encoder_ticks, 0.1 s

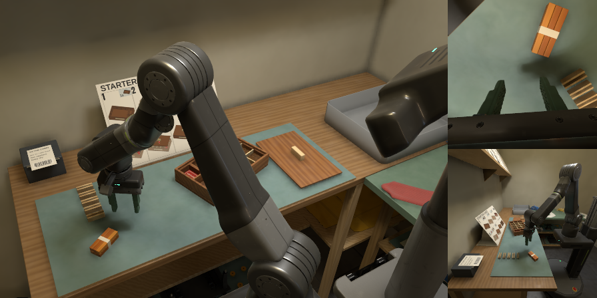R joints -32 41 89 0 50 64, 507 204 932, 0 0 -100, 53 85 0, 52. Torso joints 485. Base. Camera -312 363 1741, 69 -40 -60, -48 -88 2
1682,2509,3063,2047,2621,2779,52,485,0,0,2048

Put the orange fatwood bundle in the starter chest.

1621,2519,3054,2047,2621,2942,52,485,0,0,2048
